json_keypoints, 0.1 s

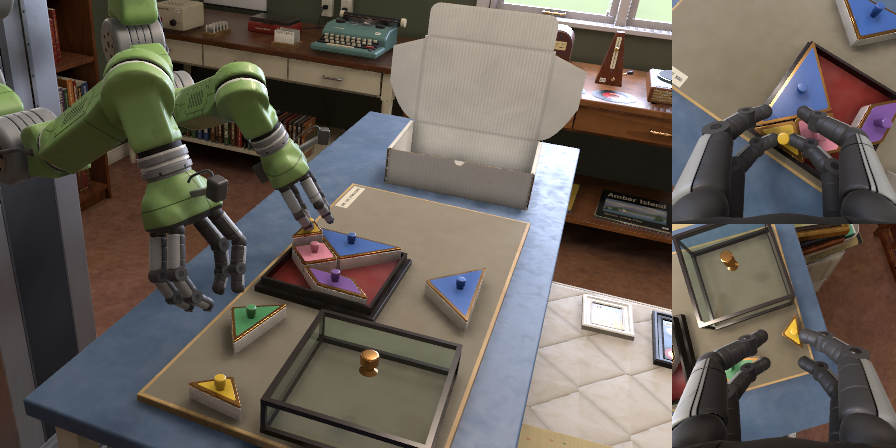R 559 -325 158, 42 -11 -90, -26 -97 0, 34, tips 18 -25 147, 18 25 147, -18 25 147, -18 -25 147. L 541 44 92, 43 27 -86, 53 -85 0, 27, tips 18 21 146, 18 -21 147, -18 -13 145, -18 13 145. Base. Camera 934 -919 620, -31 83 -46, 92 38 6
{"right": {"points": [508.3, -311.7, 266.0, 566.2, -299.1, 158.3, 552.4, -351.0, 158.2], "thumb": [18.4, -25.1, 146.8], "index": [18.4, 24.7, 146.6], "middle": [-18.4, 24.7, 146.6], "ring": [-18.4, -24.8, 146.6]}, "left": {"points": [489.2, 12.5, 195.5, 553.5, 24.6, 92.3, 528.9, 64.2, 92.1], "thumb": [18.4, 21.4, 146.2], "index": [18.4, -21.2, 146.5], "middle": [-18.4, -12.6, 145.3], "ring": [-18.4, 12.6, 145.2]}, "base": [0.0, 0.0, 0.000]}

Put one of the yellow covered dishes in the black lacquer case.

{"right": {"points": [508.3, -311.6, 266.1, 566.2, -299.0, 158.3, 552.3, -351.1, 158.2], "thumb": [18.4, -24.8, 147.0], "index": [18.4, 25.1, 146.7], "middle": [-18.4, 25.1, 146.7], "ring": [-18.4, -25.2, 146.7]}, "left": {"points": [489.2, 12.3, 189.8, 553.7, 24.3, 86.6, 529.0, 64.0, 86.4], "thumb": [18.4, 21.5, 146.2], "index": [18.4, -21.5, 146.6], "middle": [-18.4, 2.3, 138.1], "ring": [-18.4, -2.5, 138.0]}, "base": [-0.2, -0.2, 0.000]}
